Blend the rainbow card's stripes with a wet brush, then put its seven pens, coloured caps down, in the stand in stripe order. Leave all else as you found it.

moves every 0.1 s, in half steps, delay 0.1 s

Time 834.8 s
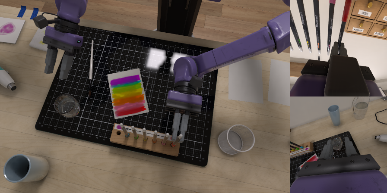C571 R428644315471553420406500535039e416570425 L518646269482500402598500482008e598606344

L500514500
L500512500
L500512500
L500512500
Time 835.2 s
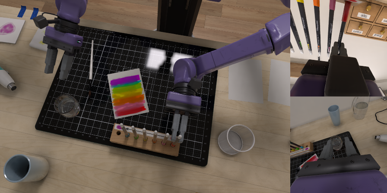C571 R428644315471553420406500535039e416570425 L518648269482500402598500482008e598607344

L500512500e488494500
L500512500e486490500
Le490490501
hold
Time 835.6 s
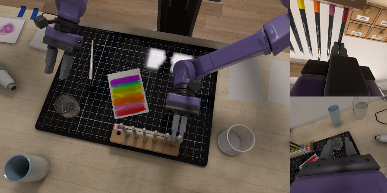C571 R428644315471553420406500535039e416570425 L518651269482500402598500482008e596606343

hold
L500502500500500500514
L500502500500500500511
hold
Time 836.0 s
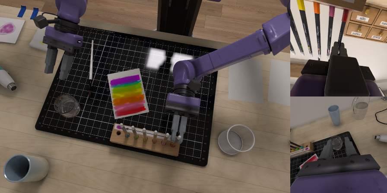C571 R428644315471553420406500535039e416570425 L518651269482500402598500482019e596606343

hold
L502500504
L505498522
L508500543503500499500
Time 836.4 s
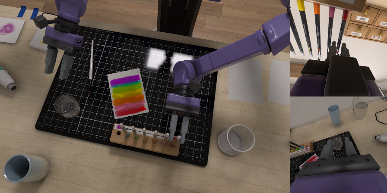C571 R428644315471553420406500535039e416570425 L518651270482500402598500482019e596606343

L511500564514496500500
L514502574527492499500
L515506584537490498500e528480511
L515514588542488498500e525484509
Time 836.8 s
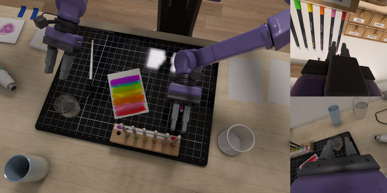C571 R428644315471553420406500535039e416570425 L520651281485510402599501485019e601603345

L512518589542488498500e516486508
L510520588543488497505e506486506
L510524588543488497500e501484506
L510526588543488497500e500484504
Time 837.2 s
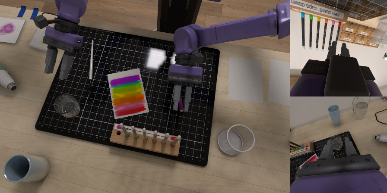C571 R428644315471553420406500535039e417570425 L522655297491535407600503492024e603600346

L510528588544488498500e492484505
L507528588544488498500e491484503
L508530586544488498500e488484504
L510534585543488497500e489488502
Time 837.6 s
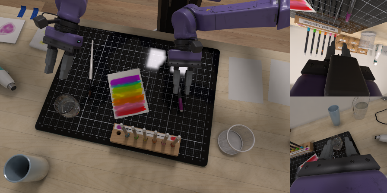C571 R428644315471553420406500535039e416570425 L524659312498558419600503500024e602597347

L507542578543488497500e487496499
L506550568538488496500e487504494
L504554545527492499500
L503552525
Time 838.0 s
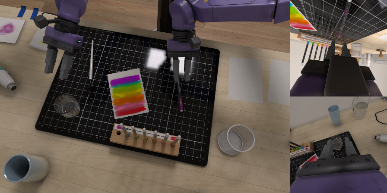C571 R428644315471553420406500535039e416570425 L525667326504576435600501507024e600598346

L501536510
hold
hold
hold
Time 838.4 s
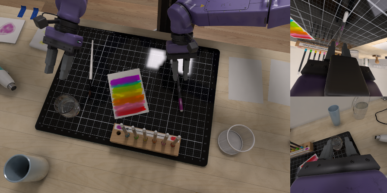C571 R428644315471553420406500535039e416570425 L525673328505578438600500508024e599599346

L501510498
L500522496503500499500
L500534496
L500536496e495526492
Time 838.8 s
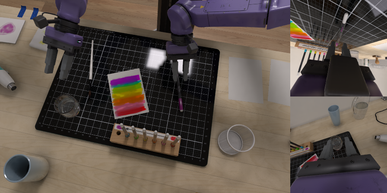C571 R428644315471553420406500535039e416570425 L525675328505579439600500508024e598601345

L501534498e495526492
L501528498
L500516500
hold
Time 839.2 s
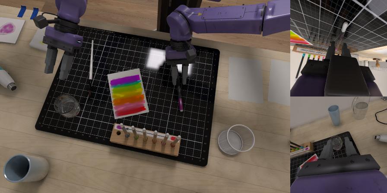C571 R428644315471553420406500535039e416570425 L525681327505579439600500508024e598604344

hold
L500500500500500500476
hold
hold
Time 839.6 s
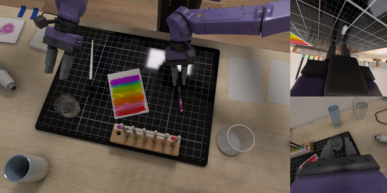C571 R428644315471553420406500535039e416570425 L525681327505579439600500508009e597604344

hold
hold
hold
L500478500
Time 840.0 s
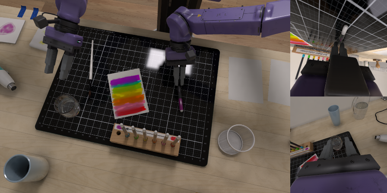C571 R428644315471553420406500535039e416570425 L525681327505579439600500508008e597604344

L500456500499498502500
L500444500500490512500
L501450503500480522500e524480511
L500456500502472530500e527488510
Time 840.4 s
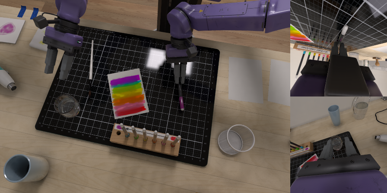C571 R428644315471553420406500535039e416570425 L525674327504579439599504512008e600600346

L498458499501468532500e522488510
L496458495503466533500
L493460496503468533500
L490458493503468533500
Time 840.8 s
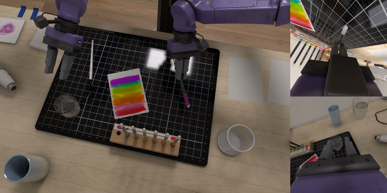C571 R428644315471553420406500535039e417570425 L525667327500580440592523531008e604597348

L488460492503468533500
L485462490503468533500
L480464487502468534500e505494503
L476468485503468533500e497496501
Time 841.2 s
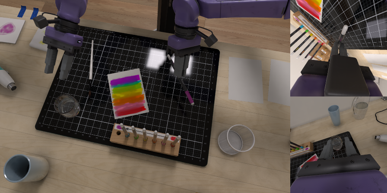C571 R428644315471553420406500535039e417570425 L522660325495581441578540549008e606595349

L473472483503468533500e494498498
L471476482503468533500e488496500
L470478480500468533500e487498499
L468480479500468533500
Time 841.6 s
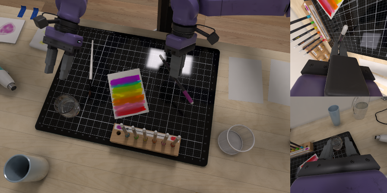C571 R428644315471553420406500535039e417570425 L517655322491580441557553563008e604594349

L466484478502468534500
L466486478502468534500
L467488477502468534500
L466488478500468533500
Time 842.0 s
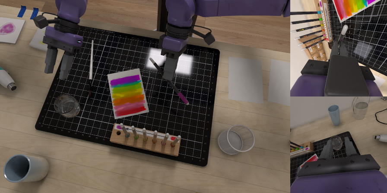C571 R428644315471553420406500535039e417570425 L511652318487578439530562573008e601594348

L465488477503468533500e478506493
L465488477503468533500e477506492
L466488478502468534500e476506494
L466488478500468533500e476500496
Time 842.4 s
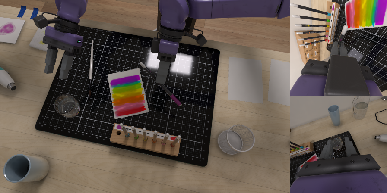C571 R428644315471553420406500535039e416570425 L505650314484576437502564577008e596594347

L466488478500468533500e473502497
L465486477502468534500e473502497
L466486476502468534500e473502497
L466488478502468534500e473502497
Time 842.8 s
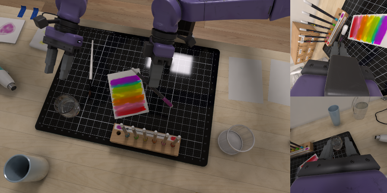C571 R428644315471553420406500535039e417570425 L499648310482573434473561574008e591594347

L466488478502468534500e471504498
L466488478502468534500e471504498
L466488478503468533500e468504498
L466488478501468532500
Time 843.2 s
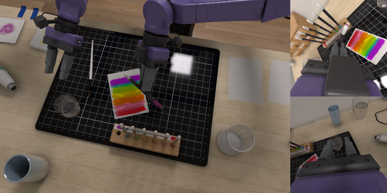C571 R428644315471553420406500535039e417570425 L493646306480569431446551567008e586595346

L466488478500468533500
L467488477500468533500
L467488477502468534500
L469488475502468534500e464510501
